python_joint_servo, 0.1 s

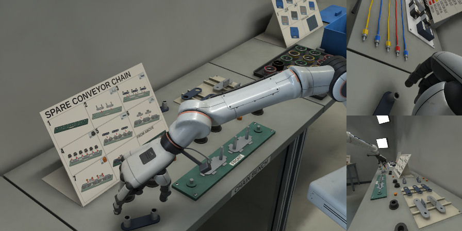R joints -75 39 65 -20 45 -16, 275 770 77, 18 -3 -98, 16 99 0, 76, tips 21 0 177, 21 133 178, 9 62 105, -14 57 94, -31 55 85. Torso joints 414. Base. Camera -556 1233 968, 70 -47 -54, -54 -84 3
arm.servo_j([-1.316, 0.677, 1.128, -0.352, 0.785, -0.276])
arm.gripper.move(0.076)
arm.move_thumb(0.021, 0.000, 0.177)
arm.move_index(0.021, 0.133, 0.178)
arm.move_middle(0.009, 0.062, 0.105)
arm.move_ring(-0.014, 0.057, 0.094)
arm.move_little(-0.031, 0.055, 0.085)
torso.move(0.414)
base.move(0.000, 0.000, 0.000)

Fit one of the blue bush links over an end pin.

arm.servo_j([-1.308, 0.684, 1.127, -0.301, 0.760, -0.319])
arm.move_ring(-0.014, 0.058, 0.093)
arm.move_little(-0.030, 0.055, 0.085)
